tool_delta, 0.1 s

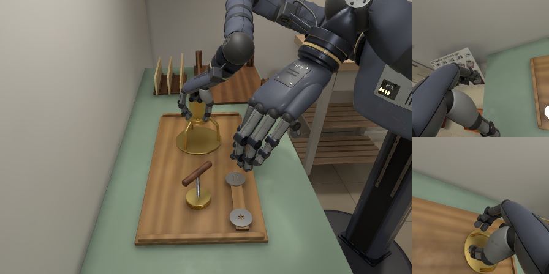R -30 425 696, 0 100 0, -93 0 37, 33, tips 15 22 124, 24 70 126, 7 71 125, -10 40 66, -21 39 60. L 96 281 376, 0 100 0, 86 0 51, 96, tips 15 12 123, 21 -106 124, 4 -106 125, -13 -107 122, -28 -104 102. Base. Camera 622, -1 58 81, 100 1 0

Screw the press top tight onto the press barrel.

R549480513500500513498t500501500i500499500m500500500r499500500l500500500 L500500500500500500500 B500500500
